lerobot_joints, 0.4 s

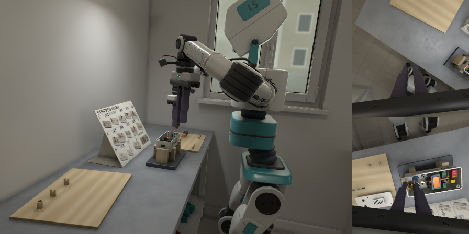R joints 108 33 -107 107 -78 79 -88, 424 -123 181, 0 -1 -100, 37 93 -1, 20. L joints 116 76 -87 126 -68 109 95, 318 320 308, 1 0 -100, 65 -76 0, 15. Torso joints 374. Base. Camera 167 1175 486, 19 -96 -20, -98 -21 6
{"right_j1.pos": 107.6, "right_j2.pos": 33.0, "right_j3.pos": -107.4, "right_j4.pos": 107.3, "right_j5.pos": -78.0, "right_j6.pos": 79.1, "right_j7.pos": -87.6, "right_grip.pos": 16, "left_j1.pos": 116.3, "left_j2.pos": 75.5, "left_j3.pos": -86.8, "left_j4.pos": 125.7, "left_j5.pos": -67.5, "left_j6.pos": 108.8, "left_j7.pos": 94.7, "left_grip.pos": 12, "t1.pos": 373.8, "forward.pos": 0.0, "left.pos": 0.0, "turn_left.pos": 0.0}

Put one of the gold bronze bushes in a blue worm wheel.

{"right_j1.pos": 106.9, "right_j2.pos": 29.6, "right_j3.pos": -106.4, "right_j4.pos": 104.7, "right_j5.pos": -77.7, "right_j6.pos": 79.2, "right_j7.pos": -87.7, "right_grip.pos": 1, "left_j1.pos": 116.3, "left_j2.pos": 75.6, "left_j3.pos": -86.8, "left_j4.pos": 125.7, "left_j5.pos": -67.5, "left_j6.pos": 108.7, "left_j7.pos": 94.6, "left_grip.pos": 12, "t1.pos": 373.8, "forward.pos": 0.0, "left.pos": 0.0, "turn_left.pos": 0.0}
